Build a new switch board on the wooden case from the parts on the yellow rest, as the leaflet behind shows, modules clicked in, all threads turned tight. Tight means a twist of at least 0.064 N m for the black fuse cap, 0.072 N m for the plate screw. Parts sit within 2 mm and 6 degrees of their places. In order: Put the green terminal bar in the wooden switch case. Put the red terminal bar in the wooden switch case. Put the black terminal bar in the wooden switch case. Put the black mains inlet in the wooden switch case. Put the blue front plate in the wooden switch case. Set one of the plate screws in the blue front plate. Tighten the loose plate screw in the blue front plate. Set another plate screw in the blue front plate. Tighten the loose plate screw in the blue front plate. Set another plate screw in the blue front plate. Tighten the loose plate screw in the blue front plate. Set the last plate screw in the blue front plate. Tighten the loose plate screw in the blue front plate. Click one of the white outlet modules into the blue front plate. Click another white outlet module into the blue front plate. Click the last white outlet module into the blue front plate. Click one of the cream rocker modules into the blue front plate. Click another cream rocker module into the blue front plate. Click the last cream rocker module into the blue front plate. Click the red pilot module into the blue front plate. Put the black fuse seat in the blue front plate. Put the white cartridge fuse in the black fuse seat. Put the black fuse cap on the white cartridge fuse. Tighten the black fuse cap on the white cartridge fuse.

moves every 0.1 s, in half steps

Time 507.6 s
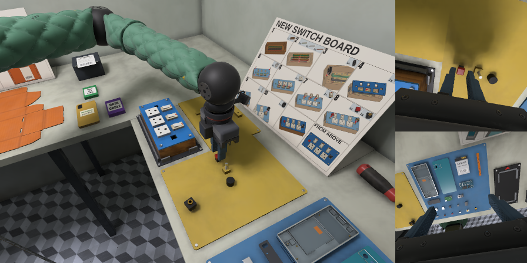C542 R564567259500600500542500409110e528528138 L509615353500600500543500409024e417553440

hold
L497500503500504500500
L497504503500506500500
L495510502
L496514501500502500500
L497510501
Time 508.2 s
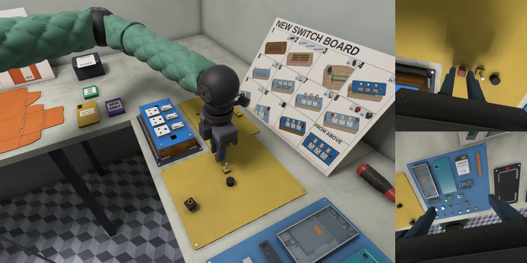C542 R563567259500600500542500409110e528528138 L508617353500600500540500408024e417554440

L500502500501500498476
hold
hold
L497498501
L497494501
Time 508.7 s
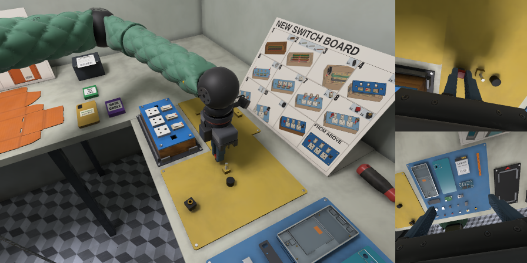C542 R563567259500600500542500409110e528528138 L508618353500600500540500408015e417554440

L496478501
L495456502
L490434511500492500500
L480420523499482502500
L460424541500464500500e456466523
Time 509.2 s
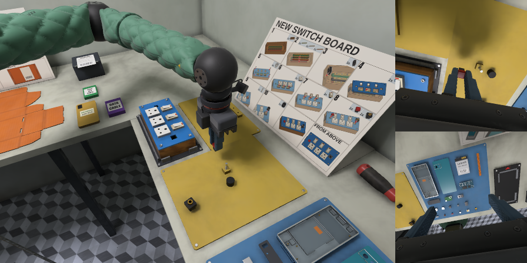C542 R564567259500600500542500409110e528528138 L507606355500600500545500411015e414549442

L440442562500448500500e428468532
L426466578500434500500
L417486588497426501500
L414496591499422502500
L415498591500422500500
